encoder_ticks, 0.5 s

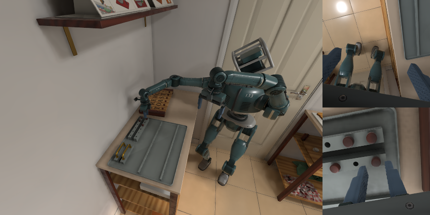R joints 94 57 -97 53 -86 89 -124, 533 -518 82, 0 0 -100, -87 -50 0, 29. L joints 138 -9 -127 46 -28 99 -136, 480 -34 359, 0 0 -100, 0 -100 0, 110. Torso joints 360. Base. Camera 1099 212 854, -57 -56 -60, -70 72 -1
3117,2694,948,2649,1067,3059,640,29,3622,1940,605,2570,1733,3174,497,110,360,0,0,2048

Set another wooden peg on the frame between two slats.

3101,2696,948,2658,1063,3039,640,29,3622,1940,605,2571,1733,3173,498,110,360,0,0,2048
